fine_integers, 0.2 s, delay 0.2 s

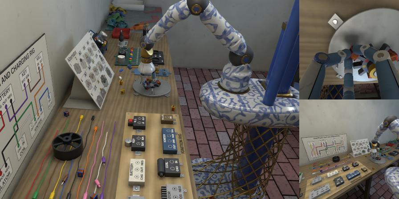R 503 -112 49, -3 -6 -100, -49 -87 6, 9, tips 0 -5 145, 15 8 147, -15 7 147. Base. Camera 533 1188 743, -4 -86 -52, -100 1 5
50331,-11190,4918,29781,-7832,-259,921,0,-458,14465,1526,757,14729,-1470,680,14709,0,0,0

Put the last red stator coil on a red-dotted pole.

49820,-12076,4945,29768,-7770,-224,0,0,-390,14423,321,582,14252,-204,504,14210,0,-8,1
